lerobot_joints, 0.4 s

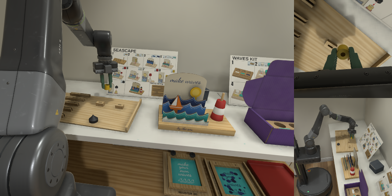R joints -12 40 74 0 65 154, 610 47 104, 0 0 -100, 61 -79 0, 27. Torso joints 442. Base. Camera -99 -218 377, 91 7 -41, 10 -99 5
{"j1.pos": -11.7, "j2.pos": 40.1, "j3.pos": 74.5, "j4.pos": -0.1, "j5.pos": 65.1, "j6.pos": 154.3, "grip.pos": 24, "t1.pos": 442.3, "forward.pos": 0.0, "left.pos": 0.0, "turn_left.pos": 0.0}

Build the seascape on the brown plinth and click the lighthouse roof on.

{"j1.pos": -0.9, "j2.pos": 33.3, "j3.pos": 80.7, "j4.pos": 0.0, "j5.pos": 65.8, "j6.pos": 142.9, "grip.pos": 0, "t1.pos": 442.3, "forward.pos": 0.0, "left.pos": 0.0, "turn_left.pos": 0.0}
